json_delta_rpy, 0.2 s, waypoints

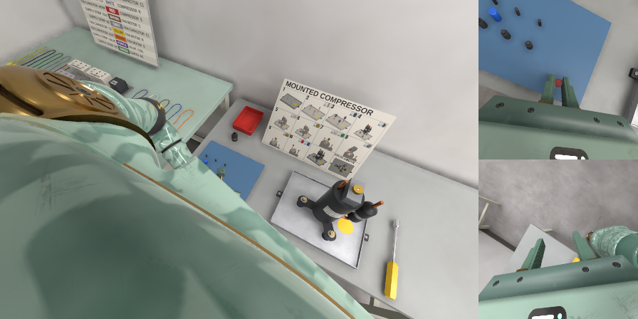R 327 -515 320, -19 -31 -93, -87 50 1, 55. L 246 269 46, 48 24 -85, 45 -89 0, 14. Base. Head 44 59. Camera 75 47 748, 37 36 -86, 69 -72 0

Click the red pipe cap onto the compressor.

{"right": {"position": {"x": 0.1, "y": -0.2, "z": -0.3}}, "left": {"position": {"x": 21.9, "y": -32.2, "z": 36.7}, "rotation": {"roll": 0.0, "pitch": 0.0, "yaw": -7.5}, "grip": 0.00}, "base": {"forward": -0.1, "left": 0.1, "turn_left": 0.0}, "head": {"pan": -0.1, "tilt": -0.1}}
